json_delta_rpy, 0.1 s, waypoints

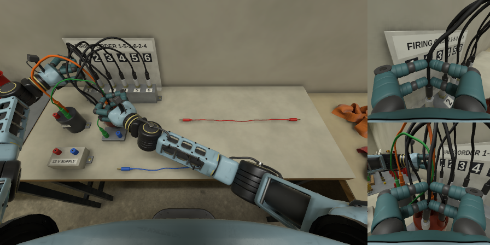R 484 271 159, 64 77 0, 77 -64 0, 1, tips 19 -8 110, 19 9 109, -19 6 107, -19 -6 108. L 647 402 186, 77 -64 0, -64 -77 0, 1, tips 19 8 109, 19 -10 109, -19 -9 109, -19 10 109. Base. Head 0 57. Camera 122 2 573, 54 0 -84, 0 -100 0

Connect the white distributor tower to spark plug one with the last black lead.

{"right": {"position": {"x": 0.3, "y": 0.9, "z": -9.8}, "rotation": {"roll": -0.3, "pitch": 0.2, "yaw": -0.2}, "grip": 0.00, "thumb": {"thumb_x": 0.0, "thumb_y": 9.9, "thumb_z": -8.8}, "index": {"index_x": 0.0, "index_y": -14.2, "index_z": -11.7}, "middle": {"middle_x": 0.0, "middle_y": -10.9, "middle_z": -8.9}, "ring": {"ring_x": 0.0, "ring_y": 11.7, "ring_z": -9.9}}, "left": {"position": {"x": 0.5, "y": 1.0, "z": -10.3}, "rotation": {"roll": 0.3, "pitch": 0.3, "yaw": -0.2}, "grip": 0.00, "thumb": {"thumb_x": 0.0, "thumb_y": -9.2, "thumb_z": -7.0}, "index": {"index_x": 0.0, "index_y": 13.8, "index_z": -10.5}, "middle": {"middle_x": 0.0, "middle_y": 12.3, "middle_z": -9.9}, "ring": {"ring_x": 0.0, "ring_y": -12.6, "ring_z": -9.9}}, "base": {"forward": -0.6, "left": 0.6, "turn_left": 0.0}, "head": {"pan": -0.1, "tilt": 0.0}}
